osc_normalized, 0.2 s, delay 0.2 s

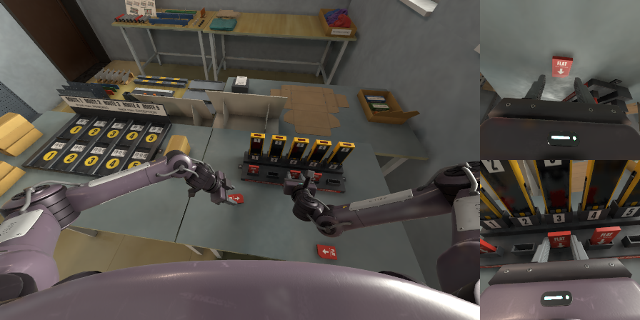R 501 -233 920, 86 -12 -50, -14 -99 0, 41. L 421 30 902, 7 -50 -86, 99 14 0, 58. Base. Head 0 54. Camera 128 0 1551, 58 0 -81, 0 -100 0

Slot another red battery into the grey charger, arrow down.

[0.003, 0.000, 0.004, 0.005, 0.010, 0.001, -0.02, 0.002, 0.001, -0.001, 0.000, 0.000, 0.000, -0.05, 0.000, 0.000, 0.000, 0.000, 0.000]
